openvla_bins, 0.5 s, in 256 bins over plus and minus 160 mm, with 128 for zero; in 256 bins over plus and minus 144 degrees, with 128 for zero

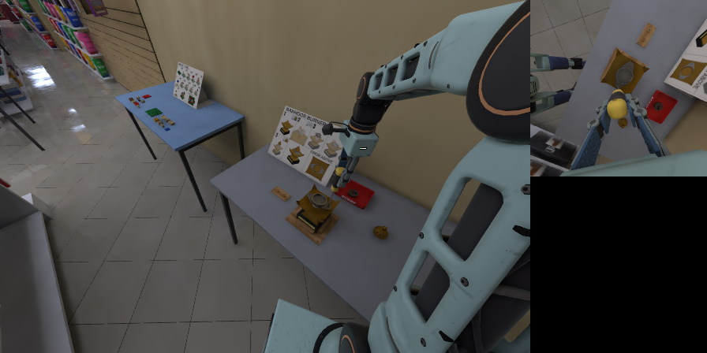R 250 2 613, 0 70 71, 0 -71 70, 30. Base. Camera 750, 0 -70 -72

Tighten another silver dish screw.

128 129 127 128 160 161 39 128 128 128
